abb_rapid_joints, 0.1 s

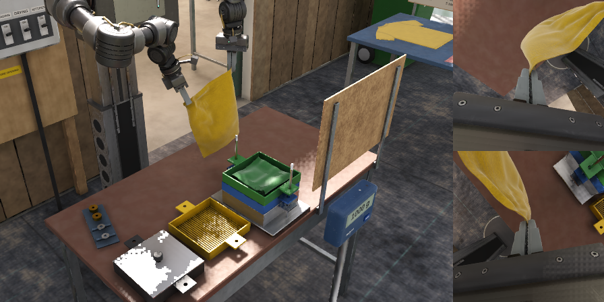R joints 85 13 -100 128 -70 -29 137, 387 -17 277, 19 32 -93, 89 -45 3, 2. L joints 111 25 -116 128 -65 5 133, 415 177 350, 0 0 -100, -84 -54 0, 2. Torso joints 928. Base. Camera 1528 -982 1049, -58 60 -55, 71 70 1
T_ROB_R: MoveAbsJ [84.5,12.9,-100.1,128.2,-70.3,-28.9,136.5], vmax, fine, tool0;
T_ROB_R: g_MoveTo 1.9;
T_ROB_L: MoveAbsJ [111.5,24.6,-116.4,128.4,-64.8,4.9,133.1], vmax, fine, tool0;
T_ROB_L: g_MoveTo 1.9;
Set_torso [928.4];
Set_base [0.0,0.0,0.0];

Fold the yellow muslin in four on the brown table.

T_ROB_R: MoveAbsJ [89.7,13.3,-102.1,130.2,-68.7,-21.6,131.8], vmax, fine, tool0;
T_ROB_R: g_MoveTo 0.5;
T_ROB_L: MoveAbsJ [111.0,23.9,-116.3,131.9,-64.5,2.9,128.4], vmax, fine, tool0;
T_ROB_L: g_MoveTo 0.0;
Set_torso [922.9];
